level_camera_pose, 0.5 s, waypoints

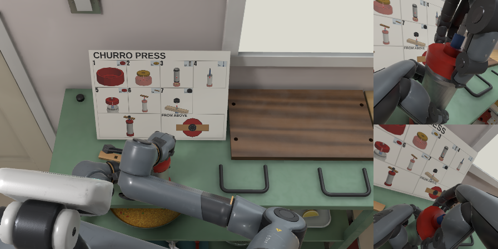R -76 1052 581, -1 100 0, 44 0 90, 62, tips 17 7 124, 27 85 125, 6 86 124, -14 42 57. L -71 1147 579, 76 62 -21, -26 0 -96, 47, tips 17 -15 124, 26 -76 124, 6 -80 125, -14 -43 56. Base. Camera 1223, 0 84 55, 100 0 0
R481763395499600500544500590062t500500500i500500500m500500500r500500500 L482787395576562479474500404047t500500500i500500500m500500500r500500500 B500500500

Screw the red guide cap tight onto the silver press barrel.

R481763395500600500562500578047t501522498i499490499m500488498r500499500 L482787395576562480474500403032t502475495i501512498m498515497r500501501
